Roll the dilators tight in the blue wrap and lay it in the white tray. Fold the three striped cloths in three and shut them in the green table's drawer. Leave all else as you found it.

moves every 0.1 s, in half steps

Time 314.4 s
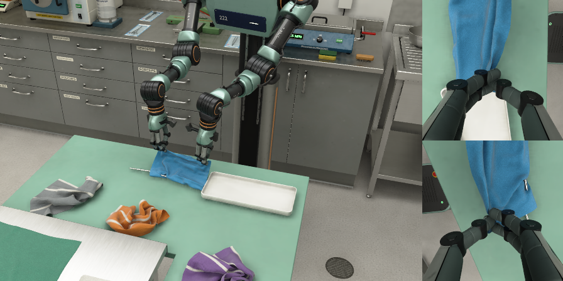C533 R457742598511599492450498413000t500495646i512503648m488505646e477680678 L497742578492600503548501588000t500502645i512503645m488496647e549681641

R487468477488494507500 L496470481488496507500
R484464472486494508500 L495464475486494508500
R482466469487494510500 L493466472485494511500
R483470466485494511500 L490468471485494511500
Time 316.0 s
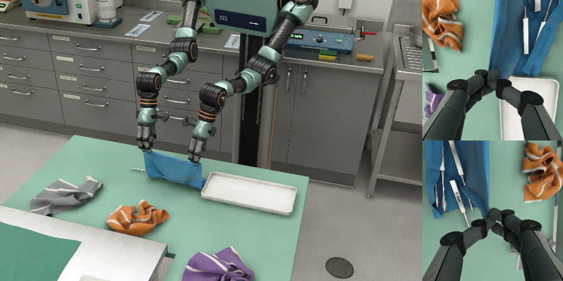C533 R446728575496592461463463415000t500494646i512503648m488505646e474675673 L489728557475592469537538585000t500502645i512503645m488496646e549681640

hold
hold
R502498503
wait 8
R500500500498500501500 L499500498
R498506497497502502500 L497506495497502502500
R493514492493502504500 L493514488493502504500
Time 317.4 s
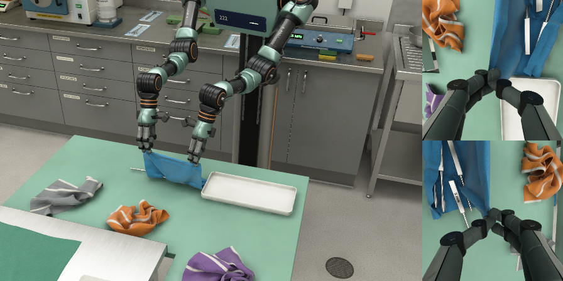C533 R446729574496592460463462416000t500494646i512503648m488505646e474675673 L489728556475592469537539584000t500502645i512503645m488496646e549680640

R491522489490504506500 L490524483491504505500
R490530487489506509500 L485530478489504504500
R489536488487506510500 L486534480487506505500
R487540489488504507500 L484538484488506507500
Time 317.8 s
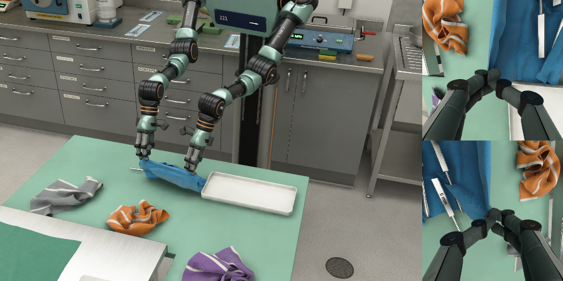C533 R444734571490589455462454419000t500494646i512503648m488505646e474676674 L486734552471589464538545581000t500502645i512503645m488496646e549679638

R487542494489504504500 L485542486490504506500
R487542494489504504500 L483544487490502506500
R489544497491502505500 L483542491491502505500
R488540500491502505500 L486542496491504505500
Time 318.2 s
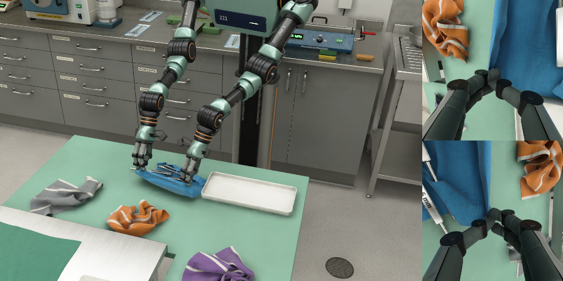C533 R440745569485584448462446425000t500494646i512503648m488505646e472675673 L482745548466584458538553576000t500502645i512503645m488496646e549676634

R490532503493504504500 L490534499492504502500
R494524506495502503500 L497524502495502503500
R498512504 L498510504
R498504505 L500504504498500501500
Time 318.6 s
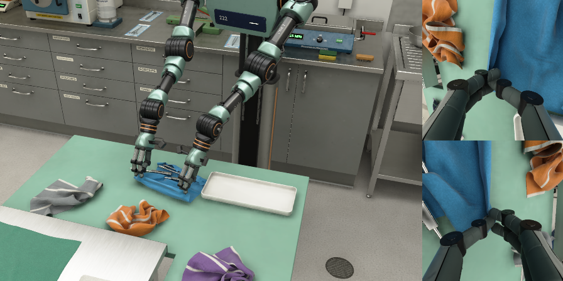C533 R439751569483582445462443427000t500494646i512503648m488505646e470672672 L480751547464582455538557573000t500502645i512503645m488496646e547672631

hold
hold
hold
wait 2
R503494505 L505494504
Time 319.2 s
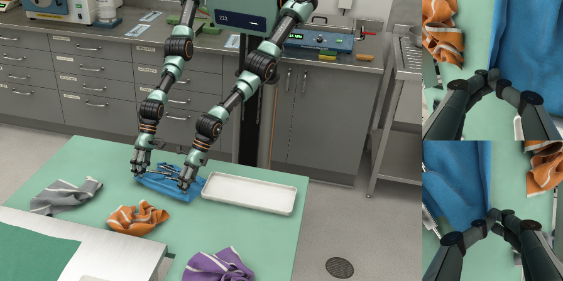C533 R438751569483582445462443427000t500494646i512503648m488505646e469672672 L480751547464582455538557573000t500502645i512503645m488496646e547671631

L506492506
hold
R503494505
hold
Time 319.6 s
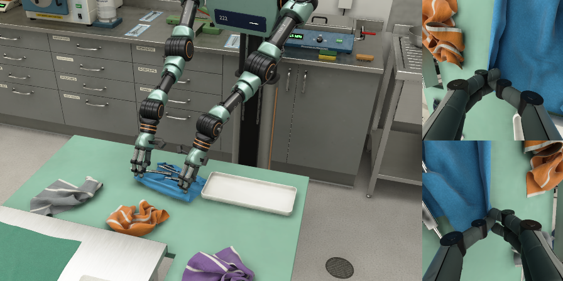C533 R438751569483582445462443427000t500494646i512503648m488505646e470673672 L480751547464582455538557573000t500502645i512503645m488496646e548673632

hold
B501499501
B507492508
B517481520
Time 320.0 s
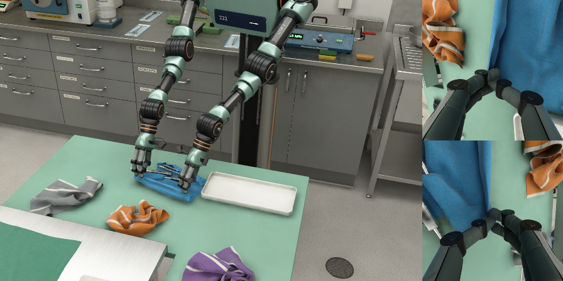C533 R439751569483582445462443427000t500494646i512503648m488505646e469673671 L480751547464582455538557573000t500502645i512503645m488496646e547673632

B528469531
B534463538
B537460541
L496500500 B533465536
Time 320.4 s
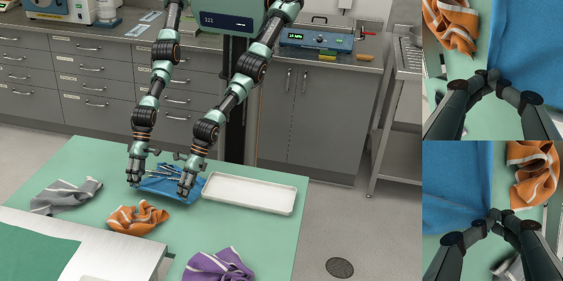C533 R436751552489582443470443424000t500494646i512503647m488505646e455672658 L479751535469582451530557577000t500502645i512503645m488496646e537672626

B525473528
B512486516
hold
hold
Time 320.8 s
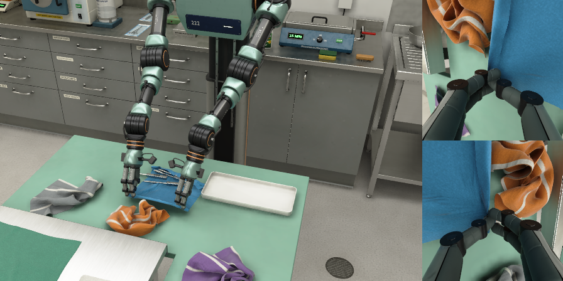C533 R435752543492582443475443422000t500494646i512503647m488505646e450674652 L479751528472582450526557578000t500502645i512503645m488496646e533674624

hold
hold
hold
hold
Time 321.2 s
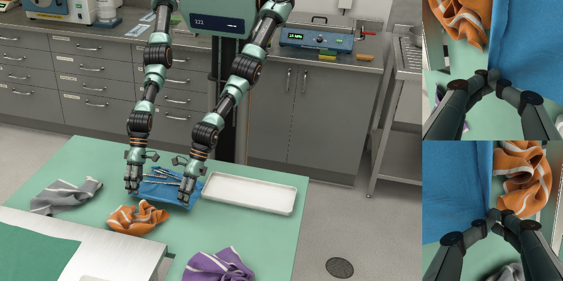C533 R437751544492581443475443422000t500494646i512503647m488505646e450673651 L481751530472582450526557578000t500502645i512503645m488496646e533672624

hold
hold
hold
hold
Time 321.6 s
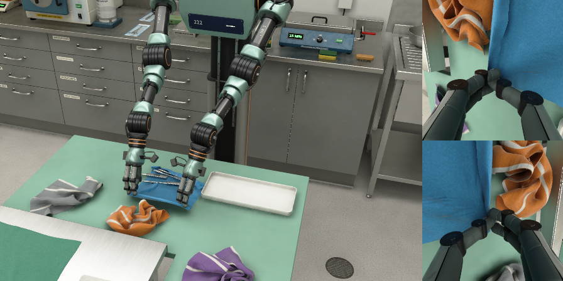C533 R436751544492582443475443422000t500494646i512503647m488505646e450673651 L480751529472582450526557578000t500502645i512503645m488496646e533673624

hold
hold
hold
hold
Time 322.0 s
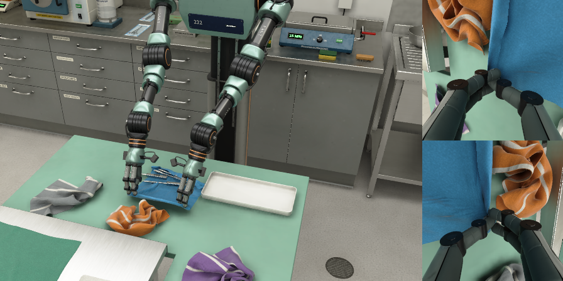C533 R436751544492582443475443422000t500494646i512503647m488505646e450673651 L480751529472582450526557578000t500502645i512503645m488496646e533673624

hold
hold
R499500504498500501500 L501500504498500501500
R499506503 L501506502
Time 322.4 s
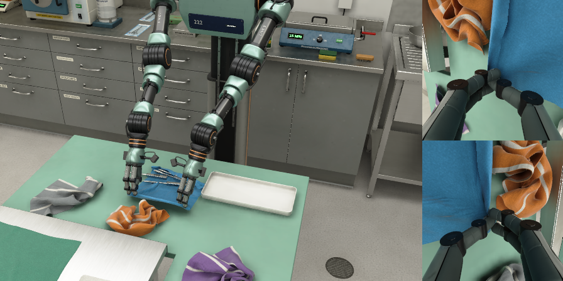C533 R436751544492581442475442422000t500494646i512503647m488505646e450673651 L480751529472581449526557578000t500502645i512503645m488496646e533673624

R498508501498500501500 L502508499496500501500
R500506500496500501500 L502506499
R501504502 L503506503496500501500
R502500506e488456473 L504502505496500499500
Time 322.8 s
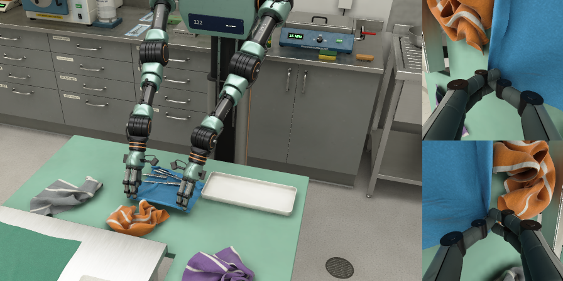C533 R435754543491580441475441423000t500494646i512503647m488505646e448667647 L480754528471580447525560576000t500502645i512503645m488496646e532668620

R500496506498500501500e491468480 Le497484491
hold
L502494506
hold
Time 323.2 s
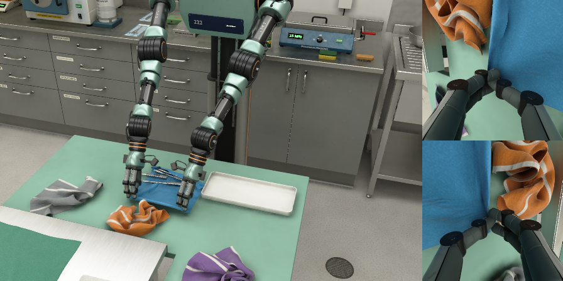C533 R435754543491580440475440424000t500494646i512503647m488505646e447663645 L480754528471579447525560576000t500502645i512503645m488496646e532666619

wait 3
Rt500513493i500491495m500493497 Lt500479487i500513492m500518491
Rt500502497i500501498m500502499 Lt500494494i500499497m500505496
Rt500490499i500512499m500511500 Lt500512500i500483501m500490500
Rt500486500i500516500m500514501 Lt500516501m500485501
Rt500485500i500516500m500513501 Lt500520502i500483503m500482502
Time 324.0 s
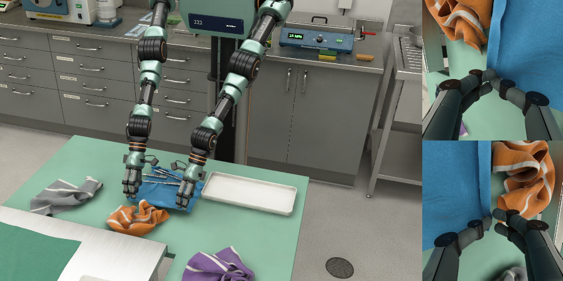C533 R435754543491580440475440424001t500490645i512508646m488510645e447663645 L480754528471580447525560576000t500506643i512497644m488493645e532665618

Rt500492500i500509500m500507501 Lt500513501i500488502m500489501
Ri500503500 Lt500505500m500496500
hold
Lt500499500m500501500
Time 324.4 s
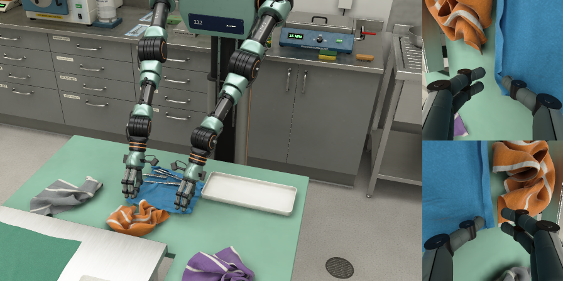C533 R435754543491580440475440424022t500479645i512519647m488519647e447663645 L480754528471580447525560576023t500521645i512481647m488481647e532665618

hold
Lt500499500
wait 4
R500492506e500510506
R499490504e502518510
hold
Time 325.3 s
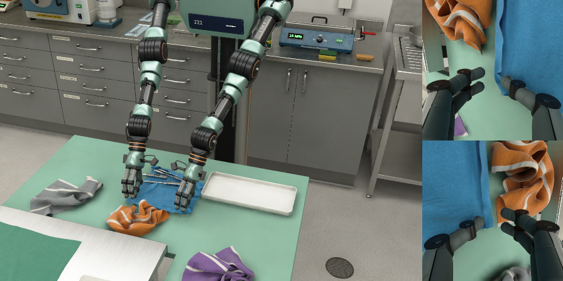C533 R435754543491580440475440424022t500479645i512519647m488519647e447665646 L480754528471580447525560576022t500520645i512481647m488481647e532665618

hold
hold
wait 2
R500492506
hold
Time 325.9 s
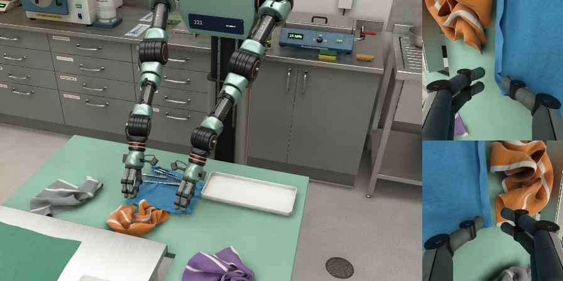C533 R435753542491580440475440424022t500479645i512519647m488519647e447666646 L480754528471580447525560576022t500520645i512481647m488481647e532665618

hold
hold
R502486506t500505500i500495500m500495500 L502486506t500498499i500502499m500502499
R501474508 L502474506t500495499i500504499m500505499
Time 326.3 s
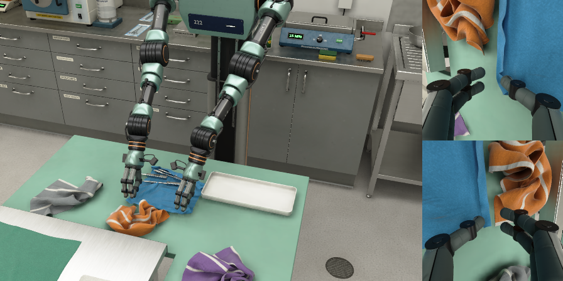C533 R435752542491580440475440424018t500482645i512517647m488517647e448668648 L480753528471580447525560576021t500519645i512482646m488481646e532668620

R503458509i500495500m500495500 L504458511t500499500i500502500m500502500
R504448511499500498500t500505500i500495500m500495500 L504446511501498502500t500496499i500504499m500504499
R509458512502498493500t500505500i500495500m500495500 L506458517508496499500t500501501i500499501m500499501
R514480516508494486500t500502499i500498499m500498499 L510478522515496495500
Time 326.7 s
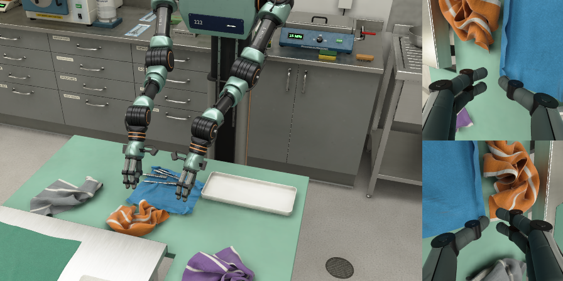C533 R437744545495581442474442423007t500487645i512512647m488512647e452678655 L481745531473582450525556579016t500517645i512484646m488484646e534678629

R525498523512492481500t500509496i500492497m500492497 L514494538523494492500t500502501
R537506527513492476500t500503499i500498499m500497499 L517502551528492490500m500499500
R544506533514490474500t500508497i500494498m500494498 L519500559531490491500i500499500
R540498534514490474500t500510496i500492497m500492497 L519494559533490490500
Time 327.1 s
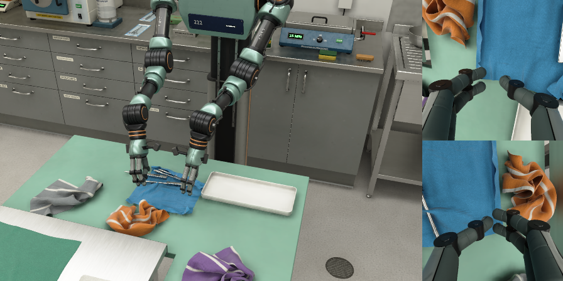C533 R444745550513586450471455416000t500494643i512507645m488506645e451679657 L485746542481592466523537590019t500518645i512483647m488483647e533680632

R538494535514490476500t500496502i500503501m500503501 L519490557532490488500
R538494535514490476500i500504502m500505502 L517488558532492488500
R535494532514490476500t500493503 L514488557531492491500
R533490531514492476500 L514484555529492492500
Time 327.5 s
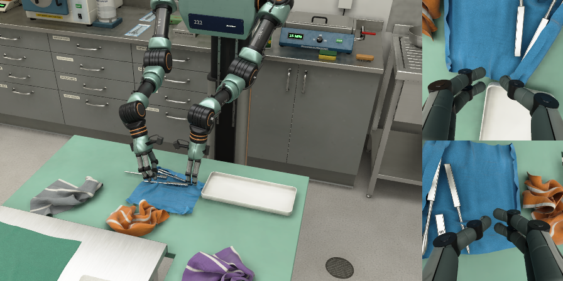C533 R453745557532586461470470409003t500489645i512509646m488509646e450680658 L488744554490599488518514597019t500518645i512483647m488483647e531679632

R527486526512494481500i500501501 L511482547523494492500
R522488524509494484500 L508484540519494493500
R515490518507496489500 L507488530513496495500
R511494513504498492500 L506492517508498497500
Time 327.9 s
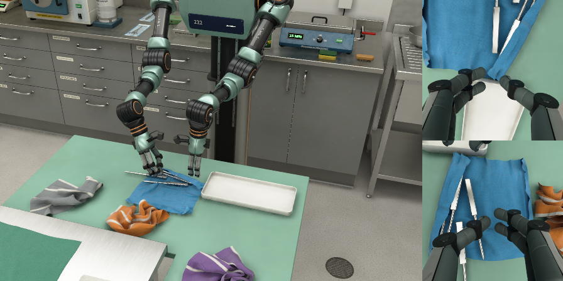C533 R457743561542585467470479407004t500489645i512510647m488510646e448680658 L490741562494600499515502599019t500518645i512483647m488483647e530679633

L503496509
L503498503502500499500
L501498502
hold
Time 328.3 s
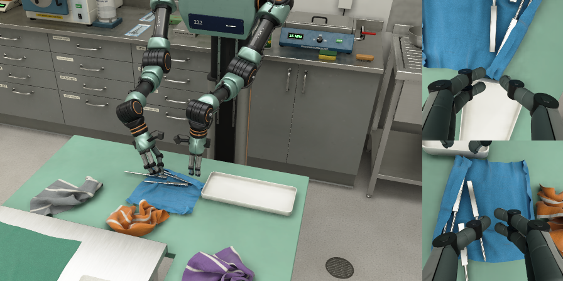C533 R457743561543585468470479407004t500489645i512510647m488510646e448680658 L490741562495600500515500599019t500518645i512483647m488483647e530679633

hold
hold
R501498502
R500500500 L500498500
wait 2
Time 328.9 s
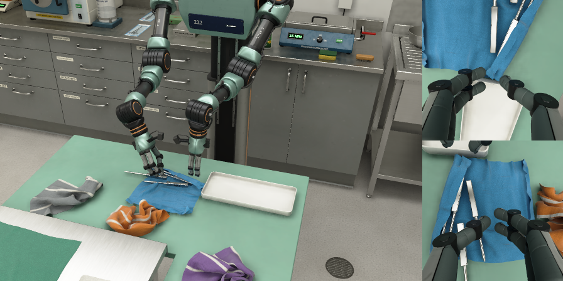C533 R457743561543585468470479407004t500489645i512510647m488510646e448680657 L490741562495600500515501599019t500518645i512483647m488483647e530679632

hold
R501496504
B501496500
B503484499
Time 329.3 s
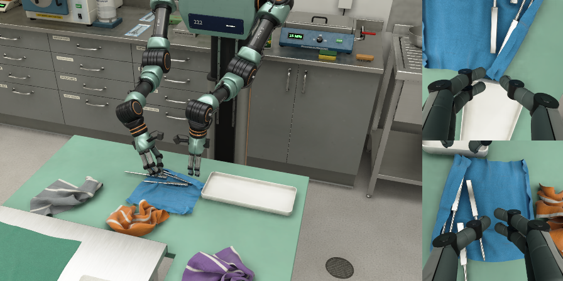C533 R457743561542585468470479407004t500489645i512510647m488510646e448680658 L489741562494600500515500599019t500518645i512483647m488483647e530679632

B505468499
B507458499
B507459499
B505469499
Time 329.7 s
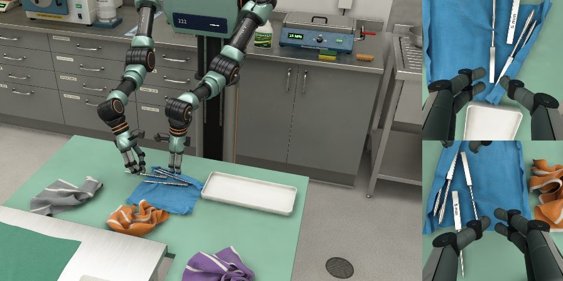C533 R438743564543584467470480407004t500489645i512510647m488510646e432680660 L470741565495600500516501599019t500518645i512483647m488483647e514678634

B502485499
hold
hold
hold
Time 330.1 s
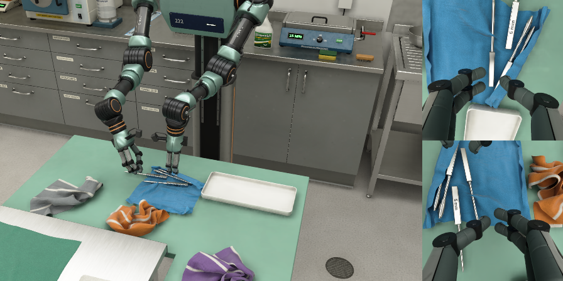C533 R438743564542585467470479407004t500489645i512510647m488510646e429680661 L471741565495600500516500599019t500518645i512483647m488483647e511679635

hold
hold
hold
hold
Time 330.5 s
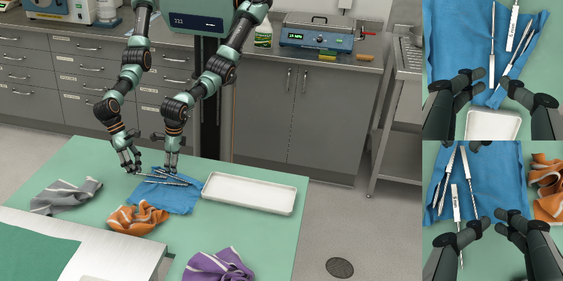C533 R437743564543584467469479407004t500489645i512510647m488510646e429680661 L469741565495600500516500599019t500518645i512483647m488483647e511678635

hold
hold
hold
R501502502 L499504503
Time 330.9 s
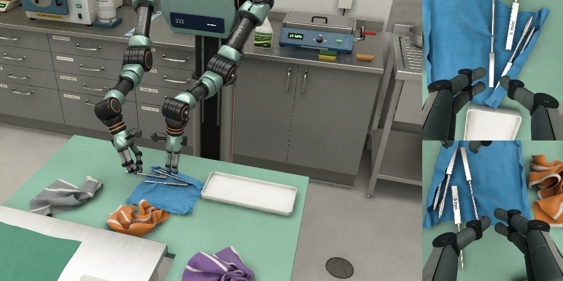C533 R438743564542585467470479407004t500489645i512510647m488510646e429680661 L470741565495600500516500599019t500518645i512483647m488483647e511679635

R504508499 L496510501
R509518497 L496522501499498498500
R515526494499498498500 L498534501
R517530494 L501540502501498497500
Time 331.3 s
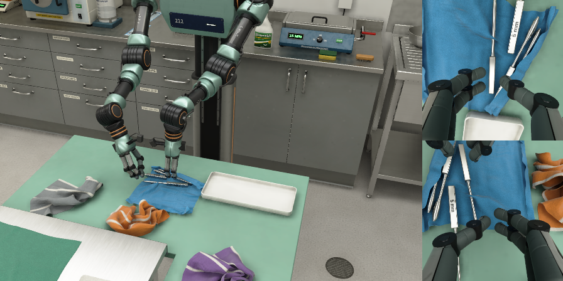C533 R440748563543584468470480407004t500489645i512510647m488510646e429677658 L469747565496600500515500599019t500518645i512482647m488483647e511677634

R512530493 L503538501
R509524497 L501530502
R506518500498500501500 L499524503
R506514504e485438459 L500520504
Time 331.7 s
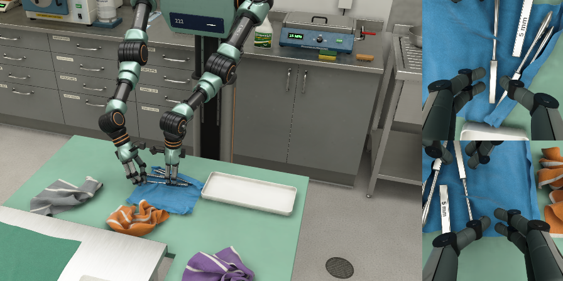C533 R442754561544584467470479407004t500489645i512510647m488510646e427669652 L469754564497600501514500599019t500518645i512482647m488483647e511675631

R503508509e487446466 L502518506
R500504511e495486491 L503514503
R500506513e504518511 L503508501
hold
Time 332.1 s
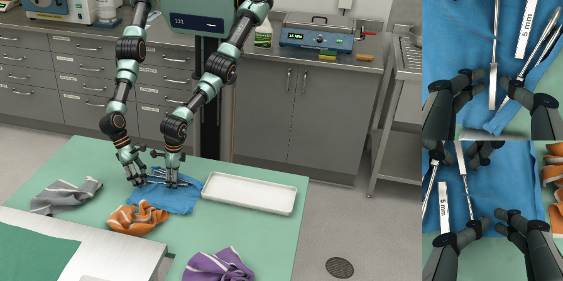C533 R441756562543584467470479407004t500489645i512510647m488510646e426665649 L469758564497600501514500599019t500518645i512483647m488483647e511673629

R501494508500502500500
Re500500500
hold
R502494506
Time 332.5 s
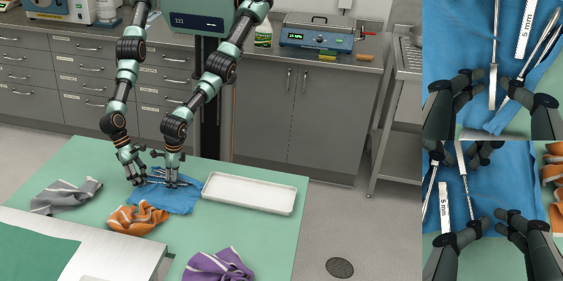C533 R441756562543584467470479407004t500489645i512510647m488510646e426665649 L469758564497600501514500599019t500518645i512483647m488483647e511672629

hold
L501496504
hold
hold
L502496506
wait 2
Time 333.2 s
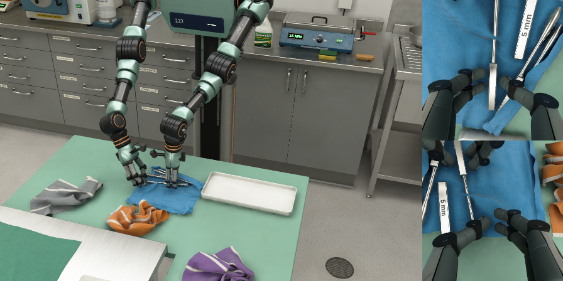C533 R441756562543584467470479407004t500489645i512510647m488510646e426665649 L469757564497600501514500599019t500518645i512483647m488483647e511673629

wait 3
R501496508
hold
hold
L501496504
hold
hold
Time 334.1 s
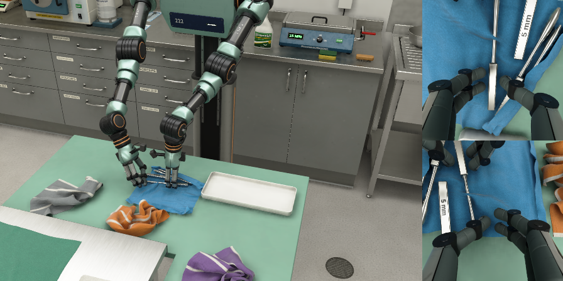C533 R441756562543584467470479407004t500489645i512510647m488510646e426665649 L469757564497600501514500599019t500518645i512482647m488483647e511673629

Lt500497500i500504500m500504500
Lt500495500i500506500m500505500
Lt500495500m500505500
Lt500495500i500506500m500505500
Lt500497500i500503500m500505500
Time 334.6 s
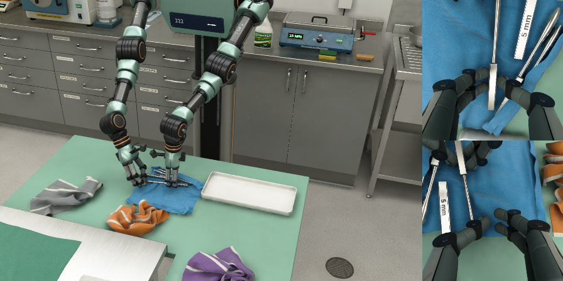C533 R441756562543584467470479407004t500489645i512510647m488510646e426665649 L469757564497600501514500599010t500514646i512487647m488487647e511673629

Lt500496499i500504499m500503499
Lt500489495i500509496m500509496
Lt500481490i500515493m500514493
Lt500479489i500517492m500516493
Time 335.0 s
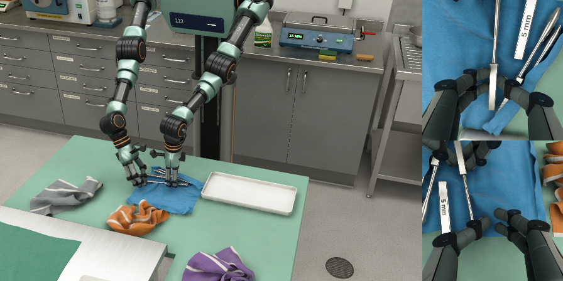C533 R441756562543584467470479407004t500489645i512510647m488510646e426665649 L469757564497600501514500599007t500513645i512489647m488489647e511673629

Lt500479489i500517492m500516493
hold
Lt500480490
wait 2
R504498505495498504500e511530517
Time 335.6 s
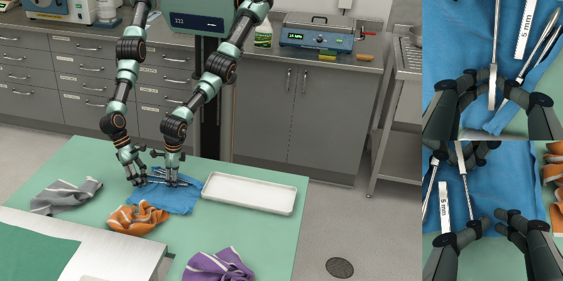C533 R441756562543584467470479407004t500489645i512510647m488510646e426665649 L469758564497600501514500599006t500512645i512489647m488489646e511673629

R506500504492500507500e523558538
R507502508491502510500
R505500507491502510500
R502498506
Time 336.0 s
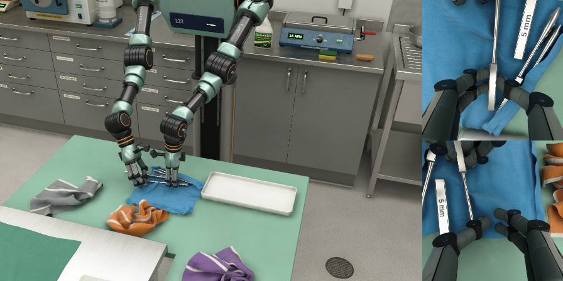C533 R442757562537584462471471409004t500489645i512510647m488510646e431677658 L469757565497600501514500599006t500512645i512489647m488489646e511673629

hold
hold
hold
hold
hold
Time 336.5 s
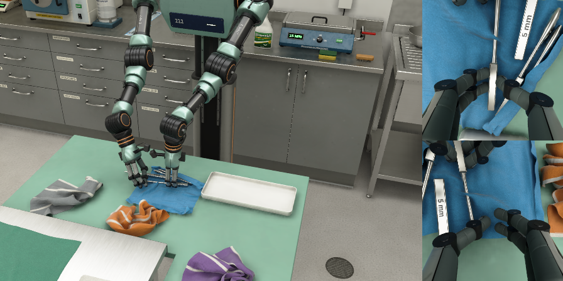C533 R442757562537584461471471409004t500489645i512510647m488510646e431677658 L469757564497600501514500599006t500512645i512489647m488489646e511673629

R501498504
hold
hold
R501498504
Rt500500501
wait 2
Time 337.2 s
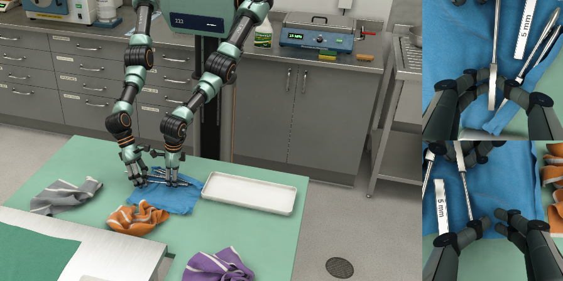C533 R442757562537584461471471409003t500490645i512510647m488510646e431677658 L469757565497600501514500599006t500512645i512489647m488489646e511673629

hold
hold
L501494504
L503492503
L503488503
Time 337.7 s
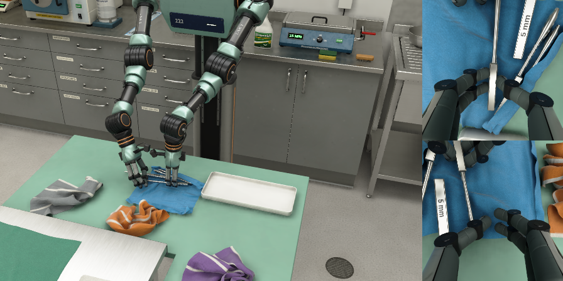C533 R442757562537584461471471409003t500490645i512510647m488510646e431677658 L469757565496600501514500599006t500512645i512489647m488489646e511673629

Rt500498501 L508484504
L511482502
L517484500
L523484498
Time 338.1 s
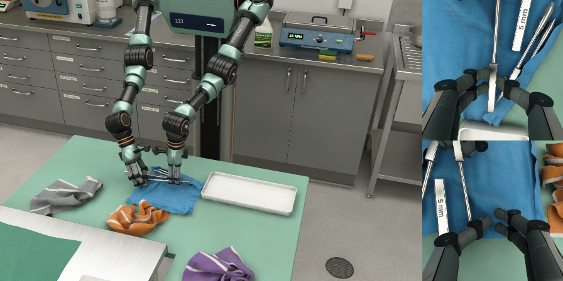C533 R442757562537584461471471409003t500489646i512510647m488510646e431677658 L472754564497600501514500599006t500512645i512489647m488489646e512676632

Rt500498500 L527484498
L530484500
L527484498
L525486499
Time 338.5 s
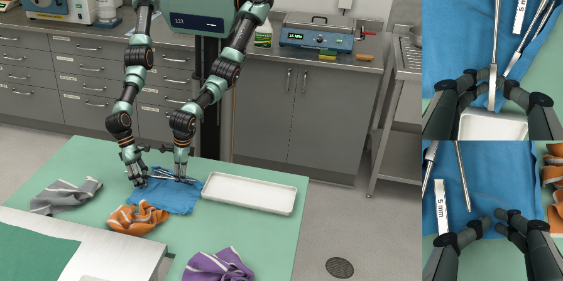C533 R442757562537584461471471409003t500489645i512510647m488510646e431677658 L478751563496600501514500599006t500512645i512489647m488489646e515680634

L525486499
L525488499
Rt500498501 L523488500
L519490499
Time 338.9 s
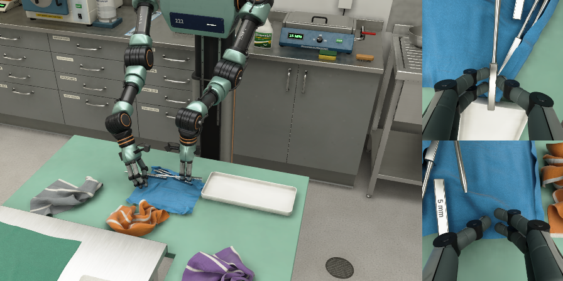C533 R442757562537584461471471409003t500489645i512510647m488510646e431677658 L482749563496600501514500599006t500512645i512489647m488489646e518682635

Rt500497501 L517492500
L513494500
L507494502
hold
